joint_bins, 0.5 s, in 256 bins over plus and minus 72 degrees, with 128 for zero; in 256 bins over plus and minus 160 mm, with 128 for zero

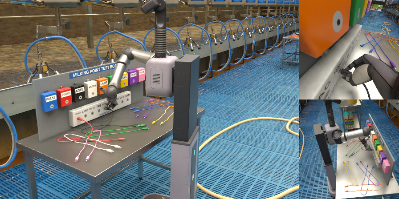R joints 104 19 41 110 67 82 40, 465 -128 876, 62 -2 -79, -29 -93 -21, 2, tips 11 30 103, 13 51 105, 5 38 53, -8 36 47. Torso joints 821. Base. Camera -466 1565 1530, 33 -90 -30, -94 -35 0

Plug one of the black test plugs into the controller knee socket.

128 128 128 128 128 128 129 0 128 128 128 128 128 128 128 128 128 128 128 128 128 128 128 128
